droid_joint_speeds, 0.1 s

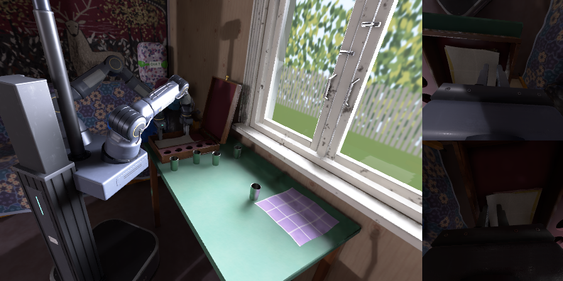R joints 2 73 7 51 -31 61 -124, 645 -165 51, 0 0 -100, -63 -78 0, 18. L joints -23 70 5 78 -32 46 11, 499 -47 50, 0 0 -100, 63 78 0, 18. Torso joints 547. Base. Camera -554 -781 669, 84 30 -45, 37 -93 6

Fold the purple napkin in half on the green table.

[-0.04, -0.10, 0.01, 0.04, 0.01, 0.08, 0.02, 0.84, -0.02, -0.11, 0.03, 0.02, 0.03, 0.10, -0.02, 0.84, 0.000, 0.000, 0.000, 0.00]
